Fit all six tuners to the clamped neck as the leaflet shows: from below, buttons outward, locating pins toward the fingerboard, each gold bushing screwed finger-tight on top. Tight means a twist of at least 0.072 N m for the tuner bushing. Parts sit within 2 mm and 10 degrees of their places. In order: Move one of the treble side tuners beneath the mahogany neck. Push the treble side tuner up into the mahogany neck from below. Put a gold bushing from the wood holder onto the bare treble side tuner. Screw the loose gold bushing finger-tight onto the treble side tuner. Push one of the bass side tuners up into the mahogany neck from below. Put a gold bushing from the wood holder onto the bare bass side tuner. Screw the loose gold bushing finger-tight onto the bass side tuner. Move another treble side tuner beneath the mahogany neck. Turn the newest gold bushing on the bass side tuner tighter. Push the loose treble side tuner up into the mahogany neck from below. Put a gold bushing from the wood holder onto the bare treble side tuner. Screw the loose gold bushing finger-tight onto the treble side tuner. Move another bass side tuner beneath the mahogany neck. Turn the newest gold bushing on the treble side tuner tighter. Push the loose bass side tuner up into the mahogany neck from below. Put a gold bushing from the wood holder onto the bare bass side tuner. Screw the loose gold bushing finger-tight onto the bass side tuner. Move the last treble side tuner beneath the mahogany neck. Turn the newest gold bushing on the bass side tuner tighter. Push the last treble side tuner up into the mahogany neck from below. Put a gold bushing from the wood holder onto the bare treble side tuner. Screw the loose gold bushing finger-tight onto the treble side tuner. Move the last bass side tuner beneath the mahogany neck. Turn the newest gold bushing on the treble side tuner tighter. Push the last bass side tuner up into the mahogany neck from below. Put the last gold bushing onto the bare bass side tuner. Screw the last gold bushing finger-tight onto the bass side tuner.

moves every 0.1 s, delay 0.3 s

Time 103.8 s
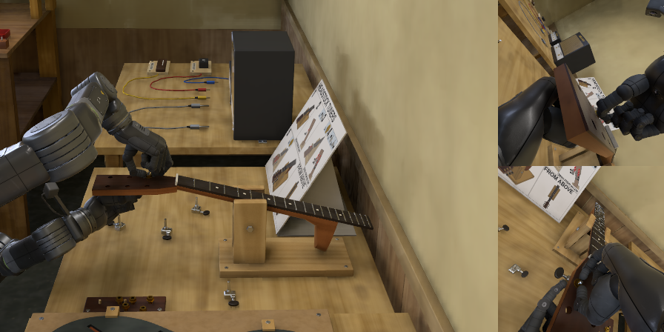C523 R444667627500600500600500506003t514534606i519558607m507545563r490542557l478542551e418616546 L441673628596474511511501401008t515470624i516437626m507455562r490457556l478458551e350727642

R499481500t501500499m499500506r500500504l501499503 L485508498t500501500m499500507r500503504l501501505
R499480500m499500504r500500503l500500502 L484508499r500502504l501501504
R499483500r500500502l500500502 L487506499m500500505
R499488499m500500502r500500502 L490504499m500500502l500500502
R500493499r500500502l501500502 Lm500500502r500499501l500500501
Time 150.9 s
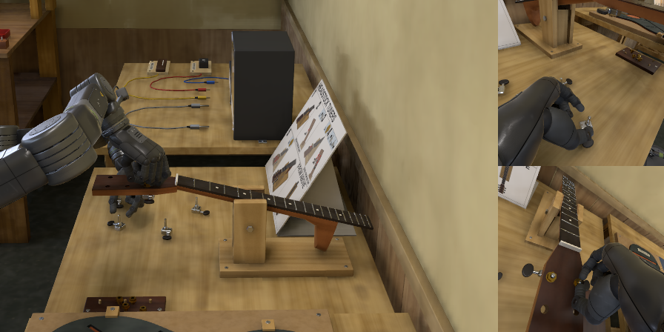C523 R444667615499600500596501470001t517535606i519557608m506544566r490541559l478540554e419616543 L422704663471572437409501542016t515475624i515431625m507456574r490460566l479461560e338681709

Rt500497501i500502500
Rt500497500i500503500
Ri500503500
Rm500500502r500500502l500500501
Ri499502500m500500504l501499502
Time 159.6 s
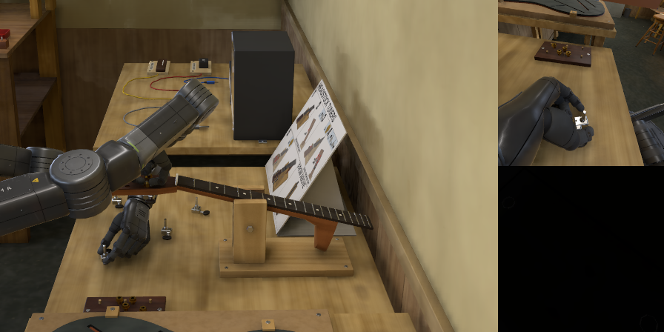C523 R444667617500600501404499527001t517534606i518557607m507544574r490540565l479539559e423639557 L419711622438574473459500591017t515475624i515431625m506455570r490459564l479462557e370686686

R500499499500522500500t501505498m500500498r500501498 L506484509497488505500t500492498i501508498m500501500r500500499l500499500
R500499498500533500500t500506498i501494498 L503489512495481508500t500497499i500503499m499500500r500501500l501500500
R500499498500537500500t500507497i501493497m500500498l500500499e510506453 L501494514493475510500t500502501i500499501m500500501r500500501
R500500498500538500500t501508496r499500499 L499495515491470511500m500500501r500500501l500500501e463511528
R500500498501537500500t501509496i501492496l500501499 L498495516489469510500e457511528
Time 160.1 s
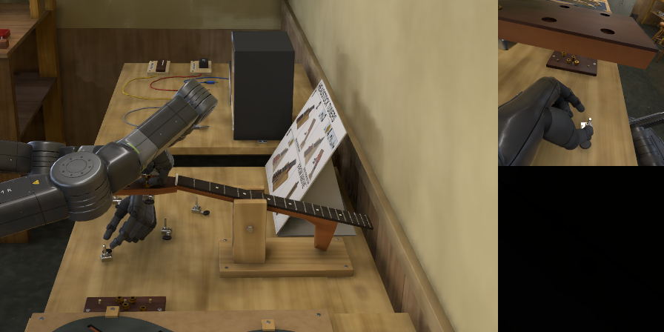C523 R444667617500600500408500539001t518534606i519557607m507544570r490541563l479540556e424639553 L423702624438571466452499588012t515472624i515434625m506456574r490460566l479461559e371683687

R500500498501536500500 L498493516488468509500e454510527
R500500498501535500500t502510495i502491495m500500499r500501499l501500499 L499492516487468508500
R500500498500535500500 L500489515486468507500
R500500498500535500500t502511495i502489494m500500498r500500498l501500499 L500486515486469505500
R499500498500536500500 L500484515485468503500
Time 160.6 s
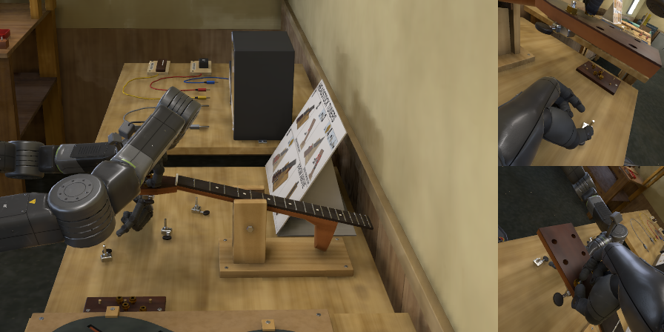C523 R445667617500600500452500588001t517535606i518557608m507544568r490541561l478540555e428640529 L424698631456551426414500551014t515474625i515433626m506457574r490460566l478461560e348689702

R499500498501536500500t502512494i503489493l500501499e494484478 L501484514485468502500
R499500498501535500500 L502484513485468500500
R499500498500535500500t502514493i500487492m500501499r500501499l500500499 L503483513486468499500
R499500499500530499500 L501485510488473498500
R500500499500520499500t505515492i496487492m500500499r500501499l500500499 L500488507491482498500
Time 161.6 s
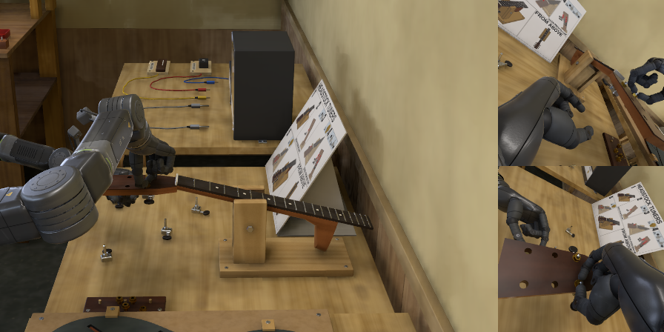C523 R445667616500600500543500590001t516535607i519556608m507544565r490542558l478541552e424629517 L427685642532513406405500468014t515474625i515433626m506457574r490460566l478461560e319679714

R500501499499510500500e497491503 L500496502497491499500e502493501
R500501498499517500500 L500492504494485497500e504494500
R499501498499526500500 L501489507491476494500
R499501498500533500500 L501488508490472493500
R499501498500535500500 L501491507491474493500
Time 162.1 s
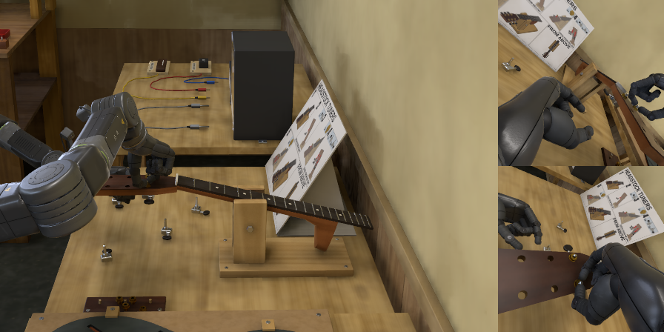C523 R445667616500600501557500582002t516534607i519556608m507545563r490543556l478542551e423627517 L428683644545506411411501455014t515474625i515433626m506457574r490460566l478461560e321667716

R499500498500536500500 L500493504494480494500
R499500498499535500500e492481527 L500493502496487495500
R499500498499525500500 L500496500498493497500
hold
R499500499500504500500
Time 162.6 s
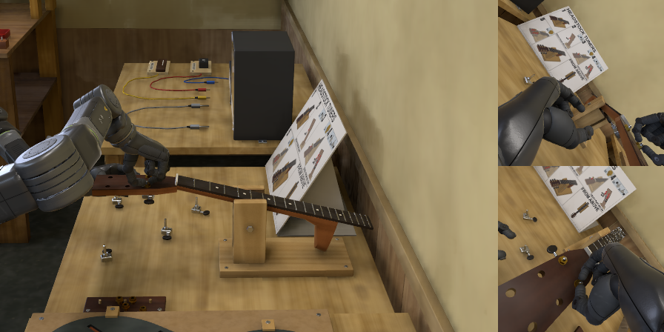C523 R445667616500600501590500544002t516534607i519556608m507545563r490543556l478542551e421618524 L430678648575490435435500424014t515474625i515433626m506457574r490460566l478461560e327670715

hold
hold
hold
R499500498499511500500
R499500498499523500500
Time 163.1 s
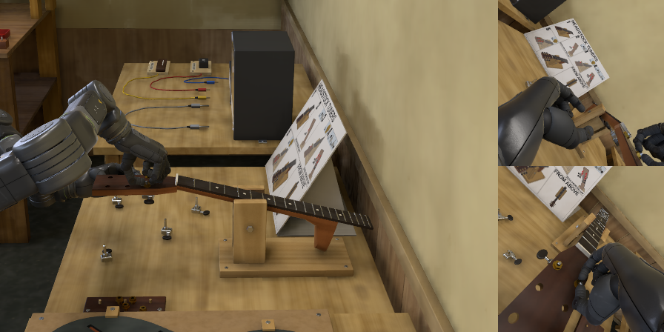C523 R445667616500600501597500523002t516534607i519556608m507545563r490543556l478542551e419615530 L430677649579486440440500420014t515474625i515433626m506457574r490460566l478461560e329672714

R498500498499531500500
R498500499500532500500
R498500499500532500500t506519489i503484489
R498500499500530500500e493497529
R498500499500520500500
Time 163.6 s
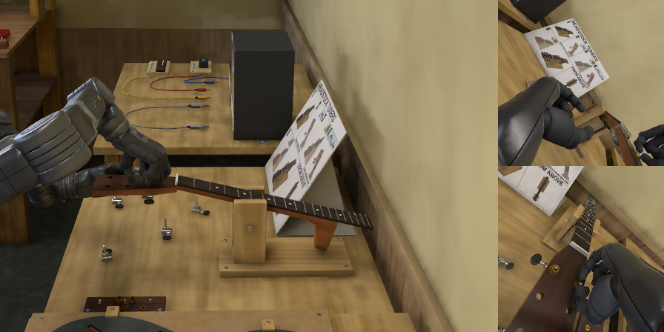C523 R445667616500600500600500499002t516534607i519556608m507545563r490543556l478542551e418613536 L430677649579486440440500420014t515474625i515433626m506457574r490460566l478461560e329672714

R498500499500509500500
hold
hold
hold
Rt504510495i501491495
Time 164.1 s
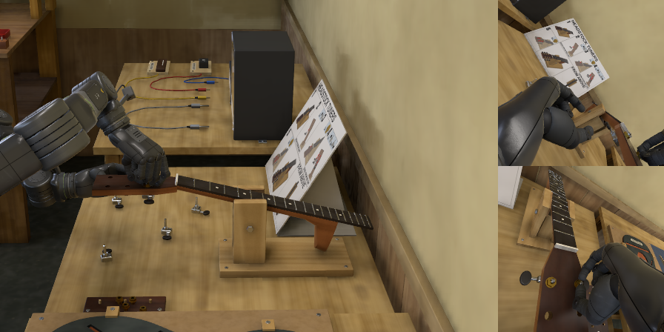C523 R444667615501600501592500462002t515534607i519557608m507545563r490543556l478542551e415612546 L430677649579486440440500420014t515474625i515433626m506457574r490460566l478461560e329672714

Rt500499500i500499500
Ri500501500
Rt500498500i501502500
R499500499t500497500i500503500
Rt500497500i500503500
Ri499504500m500499502r500499502l500500501
Rt501500500m500499505r500498503l501498503
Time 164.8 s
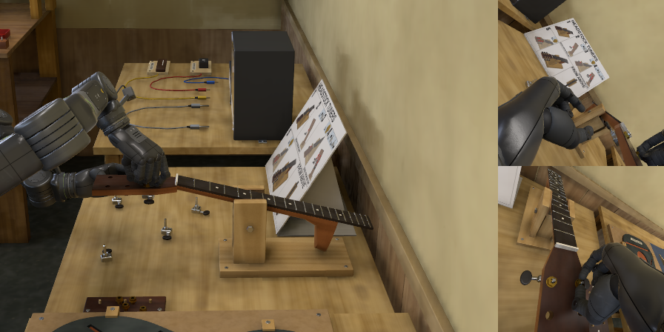C523 R444667616500600500592500462004t516533607i519558608m507545563r490543556l478542551e415612546 L430677649579486440440500420014t515474625i515433626m506457574r490460566l478461560e329672714

Ri499502499m499500506r500497504l501498506
R500499499500501500500m499500506r500499506l500499504
Rt501500500m500500505r500499505l500500503
R499499499500500500500m500499504r500500504
R499499499500487500500m500499503l501500502
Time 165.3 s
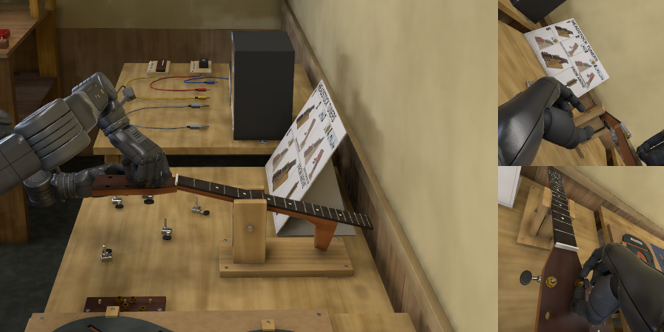C523 R444667615500600500592500461007t516531607i518563608m506544569r490540561l478540556e415612546 L430677649579486440440500420014t515474625i515433626m506457574r490460566l478461560e329672714

R500499499500465500500m500500502r500500502
R501499499500446500500e511508451
R501499498500437500500l500499501
R501498499501437500500
R500498500501440500500e511528457
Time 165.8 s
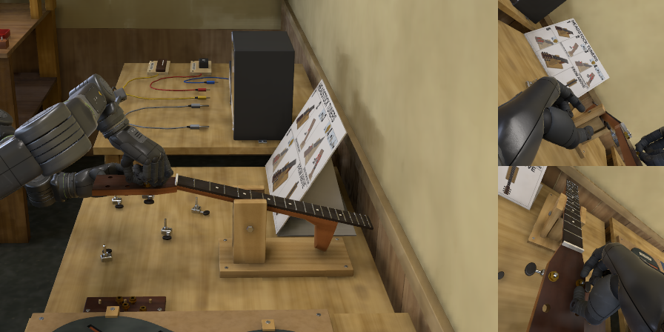C523 R445667616500600500600500498007t517531607i518563608m506544574r490540566l479540559e418613536 L430677649579486440440500420014t515474625i515433626m506457574r490460566l478461560e329672714

R500499501501443500500
R500498501501445500500
R500499501501446500500t500502500i500498500
R500498501501446500500t500505500i500495500e514547506
R499499501501444500500e515556522
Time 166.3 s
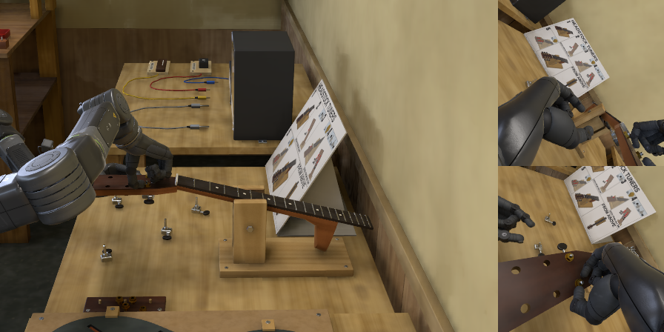C523 R445667616500600499556501583007t517531607i518563608m506544574r490540566l478539560e423626518 L430677649579486440440500420014t515474625i515433626m506457574r490460566l478461560e329672714

R499500500501458500500t500499500i500495500
R499500500501478500500i500495500
R499499500500494500500i500495500
Rt501504498i501497498r500500499
Rt501504498m500500498r500500498l501500499 L499498499
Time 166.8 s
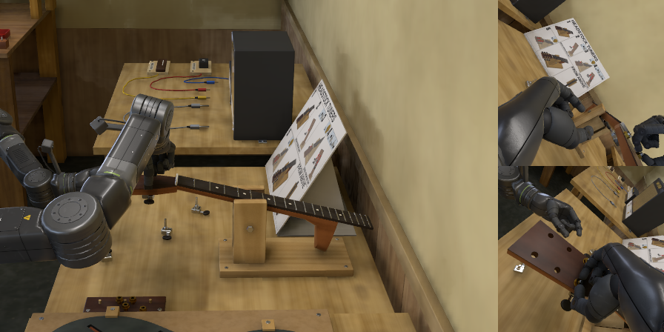C523 R445667617500600501486499599003t517533607i518557608m506544574r490540566l478539560e428644524 L430677649579486440440500420014t515474625i515433626m506457574r490460566l478461560e329671714

Rt501505498i501496497m500500497l501500498
R499499498500508500500t501505498m500500497r500501498
R499499498500520500500i501494497m500500498r500501498l500501498
R499500498500528500500t501506498i501493497m500500498r500501498
R499500498500531500500
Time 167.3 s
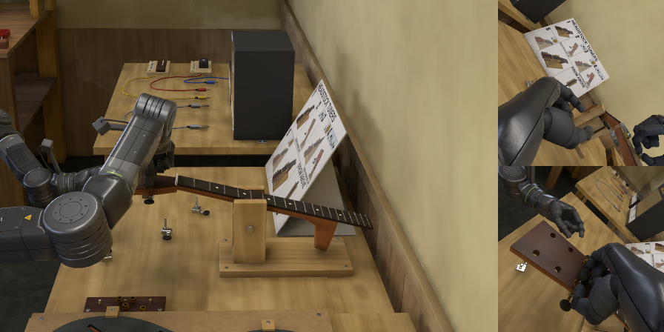C523 R445667617500600500489500599001t517534606i519557608m506544571r490540564l479539558e428644524 L430677649579486440440500420014t515474625i515433626m506457574r490460566l478461560e329671714

R499500498500532500500t502507496i501492496m500500498r500500498l500500498
R499500498500532500500t503508495i502491495
R499500498500523500500
R498500499500511499500t503510495m500500499r500501499
Ri501490494r500501499l500501499
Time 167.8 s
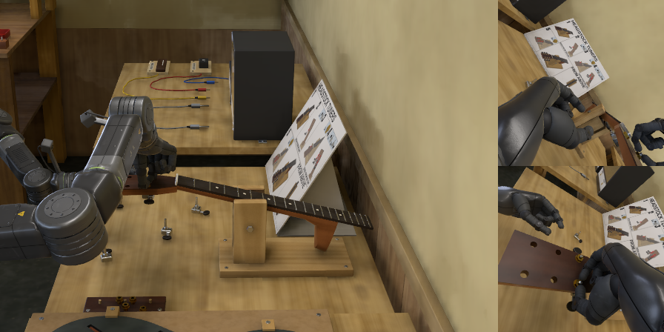C523 R445667616500600500533500595002t516534607i519556608m507544569r490541561l479540556e427640519 L430677649579486440440500420014t515474625i515433626m506457574r490460566l478461560e329671714

Rt504511494i501489494m500500498r499501498
hold
Rt502508496i500492495
Rt499502499i498497498m500500501r501500501
Rt499499500i498500500
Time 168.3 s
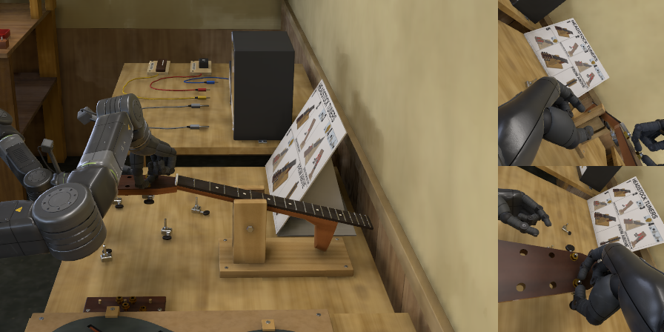C523 R446667616501600500547499588001t517534607i522556608m507544567r490542559l478541554e427638518 L430677649579486440440500420014t515474625i515433626m506457574r490460566l478461560e329671714

Rt500498500i499502500
Rt500497501i499503500
R499500499500500500500t500497501i500503500
Rt500494500i499508500m500500502r500499501l500499501
Rt501495499i498508500m500500504r500498503l501498503
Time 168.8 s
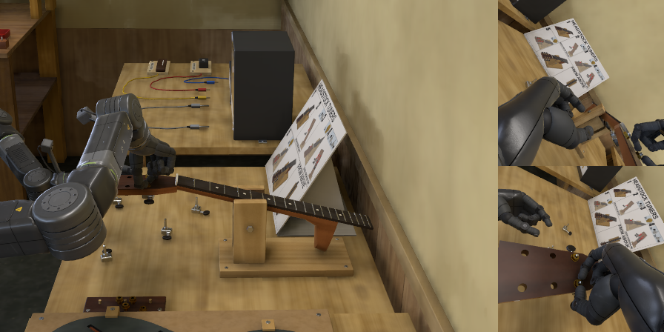C523 R445667616500600500547500588004t515532607i520558608m507544567r491542560l478541554e427638518 L430677649579486440440500420014t515474625i515433626m506457574r490460566l478461560e329671714

Rt502498499m500500505l500499504
Rm500500504r499499503l500499504
Rl500500502
Rr500500502l501500501
Rm500500501
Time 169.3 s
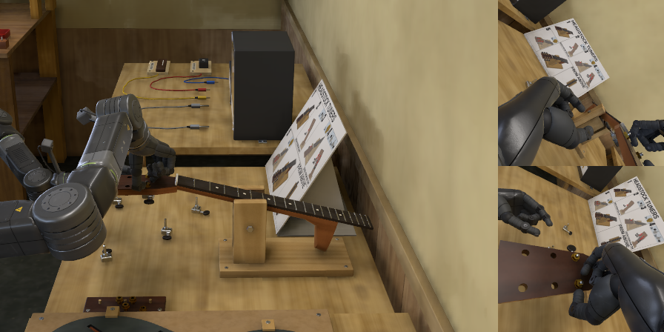C523 R445667616500600500547500588014t517527606i518567608m507544573r490540564l478539559e427638518 L430677649579486440440500420014t515474625i515433626m506457574r490460566l478461560e329671714

Rr500500502l500500501
R499498499
R499494499
R499488499
R499482499
R499480499
R499482499
R499487499
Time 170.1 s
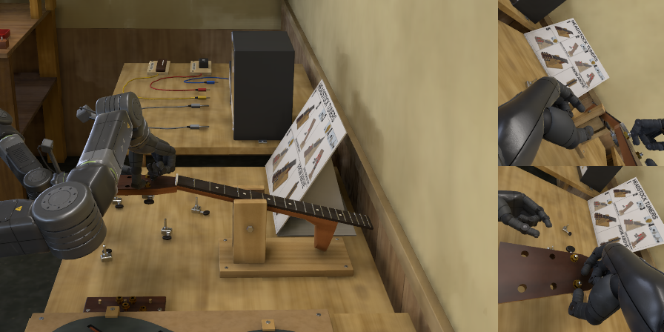C523 R445665616500600500547500588014t517527606i518567608m507544574r490540566l478539560e426636519 L430677649579486440440500420014t515474625i515433626m506457574r490460566l478461560e329671714

R500492499
hold
hold
hold
Rt500499502i499502503
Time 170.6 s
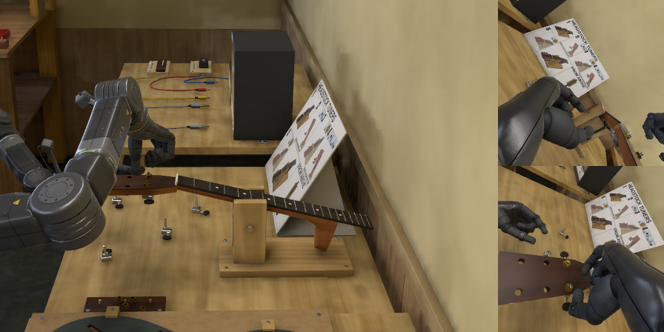C523 R445658616500600500547500588014t517527606i518567608m507544574r490540566l478539560e426634520 L430677649579486440440500420014t515474625i515433626m506457574r490460566l478461560e329671714

Rt501492511i498511512
Rt501479517i497525516
Rt500468513i499532510
Rt500471505i500521503
Rt498483500i500510500
Rt497493499i500504499
hold
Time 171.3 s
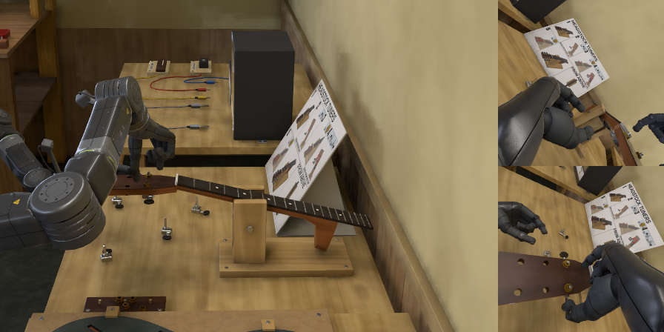C523 R445658616500600500547500588048t518506623i515594625m507544574r490540566l478539560e426634520 L430677649579486440440500420014t515474625i515433626m506457574r490460566l478461560e329671714

hold
R497495495501502503500i500499500
R495490491503505506500t500506501i500494500
R491485484506509510500t500511501i500490500
R487483477509513513500t500512501i500491500
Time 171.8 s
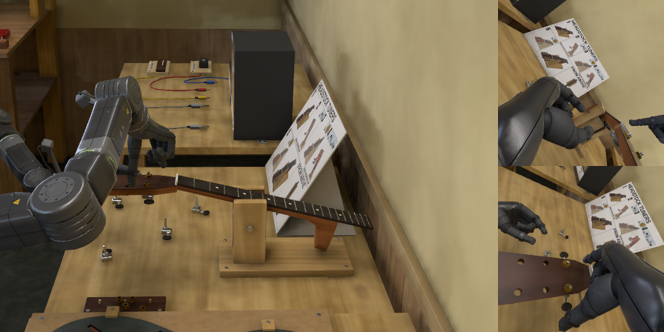C523 R445658616500600500547500588070t515488623i515602625m507544574r490540566l478539560e426634520 L430677649579486440440500420014t515474625i515433626m506457574r490460566l478461560e329671714

R482488470512517516500t500512500i500490500e492505460
R479498466514520517500t500512500i500489500
R476516468514520515500t500512500i500490500
R475532473513520513500t500511500i500489500
R476547484511518510500t500510500i500494500
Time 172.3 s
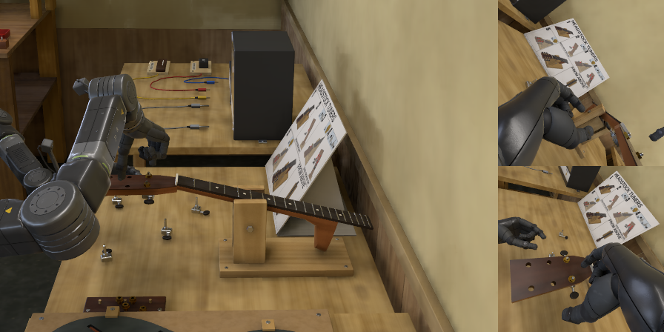C523 R439653607482597515564499577046t515504624i515586626m507544574r490540566l478539560e423635505 L430677649579486440440500420014t515474625i515433626m506457574r490460566l478461560e329671714

R478554495509517507500t500509500i500494500
R480558507506514505500t500500499i500495499r500501499
R482558517505513503500t501504499i501489498m500500498r500501498l501500498e506524508
R485556526503512502500t500502500i500499500m499500500r500501500l501500500
R486552531502511501500t500504500i500498500l501500500
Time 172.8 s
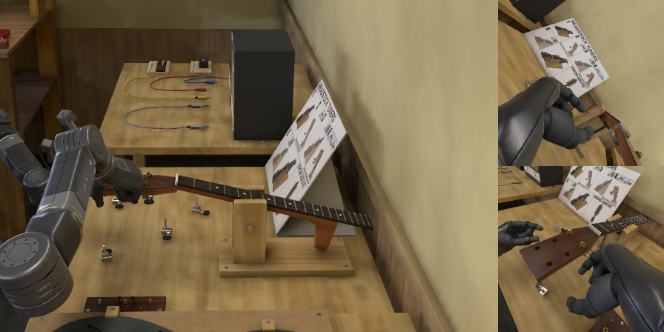C523 R429669599474588539583500556025t515519625i515574626m507544574r490540566l478539560e419646490 L430677649579487440440500420014t515474625i515433626m506457574r490460566l478461560e329671714

R489545532502510501500t499500501i499504501m500500501r500500501l500500501
R491539530501508500500t499500500
R494527522501506500500
R496517514500504499500
R498508507
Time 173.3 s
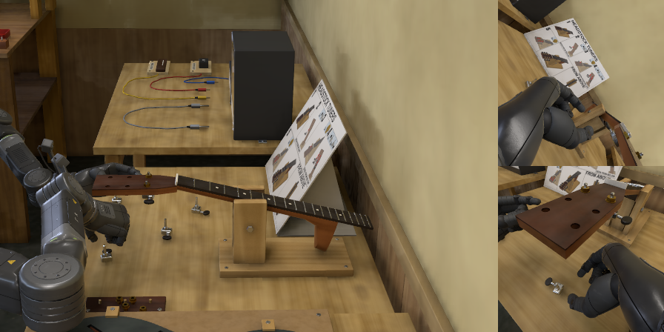C523 R422695612479585548592501539019t515522624i515569625m506544574r490541566l479539560e424660501 L430677649579486440440500420014t515474625i515433626m506457574r490460566l478461560e329671714

R499502502500501500500
hold
hold
hold
hold
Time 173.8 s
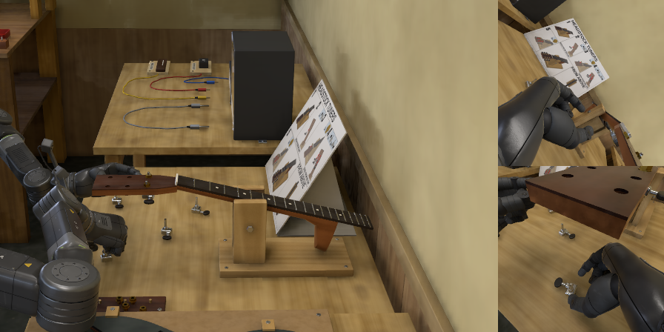C523 R420704619483585550595500533020t515522624i515571626m506544574r490541566l479539560e426667510 L430677649579486440440500420014t515474625i515433626m506457574r490460566l478461560e329671714

hold
R500500499
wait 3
R499501500
R499504501e501500502
R498509503
R498511504
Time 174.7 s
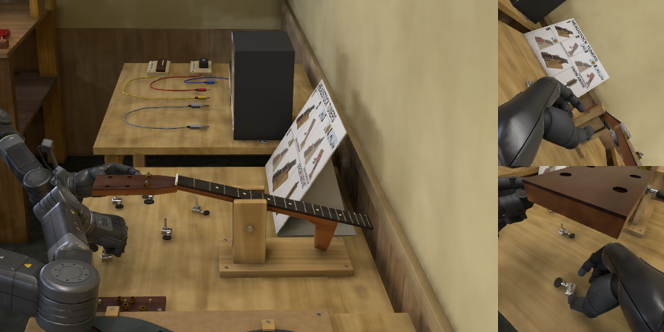C523 R420704619482585550595500532020t515522624i515571626m506544574r490541566l479539560e426667510 L430677649579486440440500420014t515474625i515433626m506457574r490460566l478461560e329671714

R497513504
R497512503
R498510503500501499500
R499507502t500502500i500496500
R499504501t500505500i500494500
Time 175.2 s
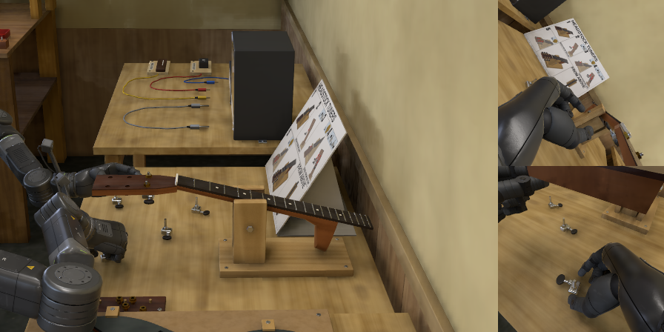C523 R420709621482585550595501533020t515522624i515571626m506544574r490541566l479539560e426669512 L430677649579486440440500420014t515474625i515433626m506457574r490460566l478461560e329671714

Ri500494499
Rt500504500i500494500
Rt500504500i500495500
Rt500504500i501495500
Rt500502500
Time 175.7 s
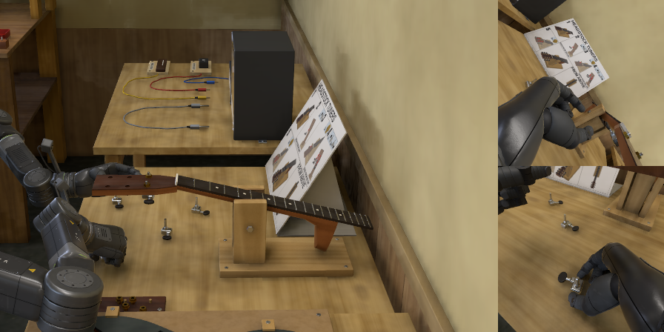C523 R419712622483585550595500532014t515525624i515566625m506544574r490541566l479539560e426672513 L430677649579486440440500420014t515474625i515433626m506457574r490460566l478461560e329671714

Rt500508498i501492497m500500499r500500498l500500498
Rt501513496i502487495m500500497r500500497
Rt501515496i502486495r500500497l501500497
Rm500500497r500500497
Rm500500497r500500497l501501497
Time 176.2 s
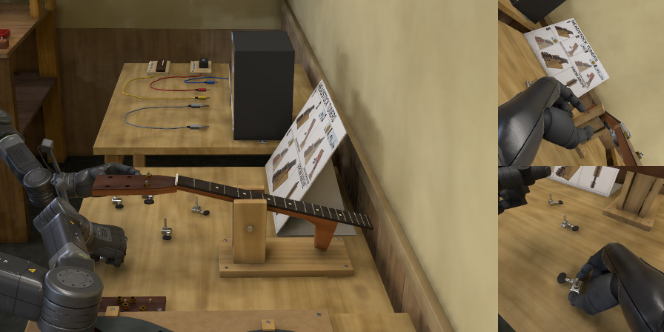C523 R419712622483585550595500532012t516526625i516562625m506544573r490541565l479539559e426672513 L430677649579486440440500420014t515474625i515433626m506457574r490460566l478461560e329671714

Rm500500497r500500497
Rm500500497r500500497l500500498
Rm500500497r500500497l500500498
hold
Rt500515496m500500497r500501498l500501498
hold
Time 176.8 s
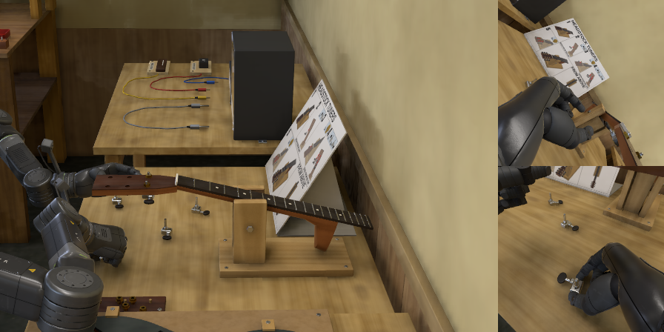C523 R419712622483585550595500532011t516527624i516561625m507544567r490540558l479540553e426672513 L430677649579486440440500420014t515474625i515433626m506457574r490460566l478461560e329671714

R500499499
R500496499m500501498r499501499l500501499
R501492497501502500500 L499499498
R505482492501506500500t501511498i501491498r499501499e501489497 L499500492499499499500
R511473485500511500500t501507499i500495499e502484495 L498501484499498499500
R519463477500518500500m500500501r500501500l500500501e502478493 L495504472498496498500
R524456470500525500500i501493498m500500502r500500501e502476492 L491507460498494497500
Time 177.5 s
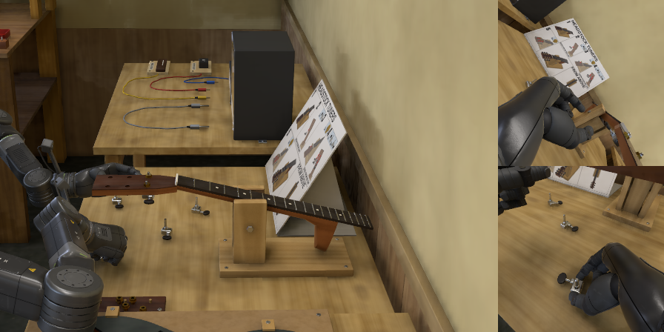C523 R420710621484585551595500530011t515527624i516562625m507545563r490542556l478542551e426671512 L430677649579486440440500420014t515474625i515433626m506457574r490460566l478461560e330672714

R530451464500530500500t501508498i501492498e501472494 L489509448497492496500
R530450463500531500500t501509497i502490497l501500500e501472496 L489509442497491495500e555545455
R529453465500530500500t501511497i502489497m500500499r500501499e501473499 L496506438497491495500e558545443
R525460471500526500500t501512497i502487496l500500499e501476501 L504502439498491496500e553539436
R519469479499520500500t501513497i502486496 L511499443498492497500e546530436
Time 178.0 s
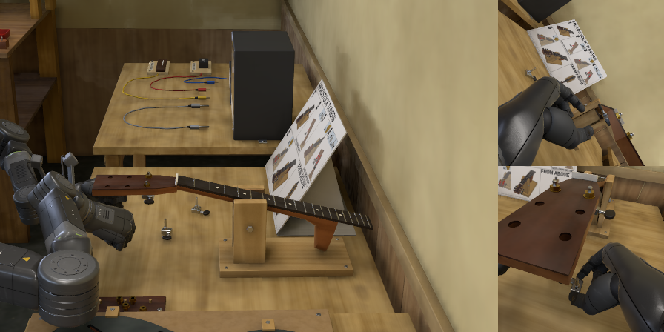C523 R430694610500585553600500499012t515527624i515563626m507545564r490542557l478542552e426662509 L428680635583482447446500416014t515474625i515433626m506457574r490460566l478461560e343682707

R512479486499513500500t501514496i502486495 L513497452499494498500e535519444
R506489493 L512496465499496498500
R501495498500502499500t501510498i501490497 L508497478e510511473
Rt501506499i501494499 L504498490e502508487
Rm500500501r500500501l501500501
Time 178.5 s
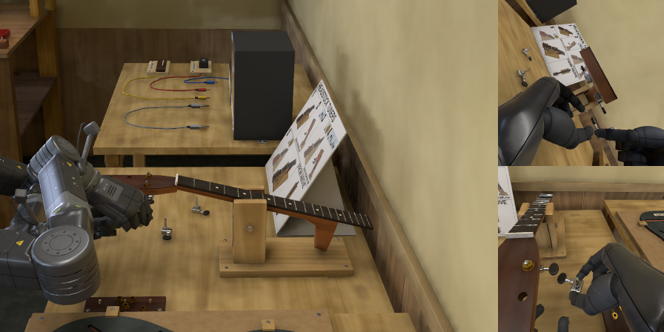C523 R442676598520585549592500461011t515527624i516562625m507545563r490543556l478542551e427651509 L431681608588475459458500409014t515474625i515433626m506457574r490460566l478461560e367699679

R499499501 L499498500500500500500
L499499501
hold
hold
hold
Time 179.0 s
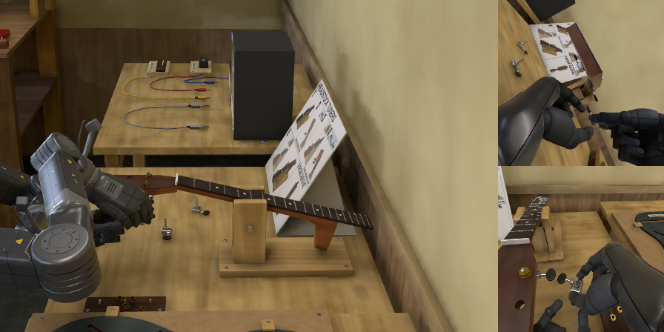C523 R443675597522585549592500460012t515527624i516563626m507545564r490543557l478542552e427651509 L433680602588474461460500408014t515474625i515433626m506457574r490460566l478461560e370702671

R498499501 L498499502
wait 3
L502499499t500499500
L504498497499499500500
L507497496498499500500
L508496495497499501500
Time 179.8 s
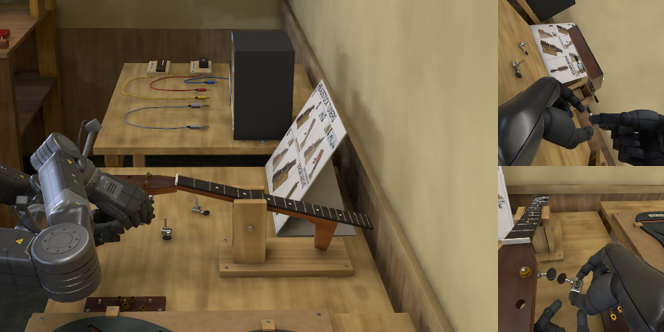C523 R442676597522585549592500460012t515527624i516563626m507545564r490543557l478542552e427651510 L433680602588474461460500408014t515474625i515433626m506457574r490460566l478461560e369702672

L510496494497499501500
L509495494498498501500
L507496495498498500500
L505496497
hold
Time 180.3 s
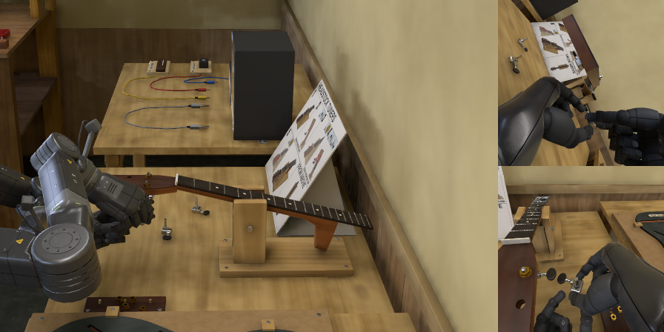C523 R443676597522585549592500460012t515527624i516563626m507545564r490543557l478542552e427651510 L437679600589473464461496408013t515473625i515433626m506457574r490460566l478461560e372702667

hold
L499499500
Lt500494500i500507500
hold
Lt500494500i500507500
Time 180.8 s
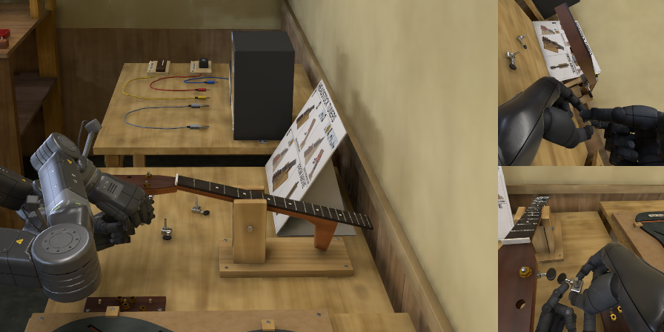C523 R443676597522585549592500460012t515527624i516563626m507545564r490543557l478542552e427651510 L440679599590473465463495407013t515473625i515433626m506457574r490460566l478461560e373702665

Lt500494499i501506499
R499499501 Lt501493498i502509497r500500499l500500499
Lt501486495i502516494m500500497r500500497l501500497
Lt502481493i503521492
Lt501484495i503518494m500500497r500500497l501500497
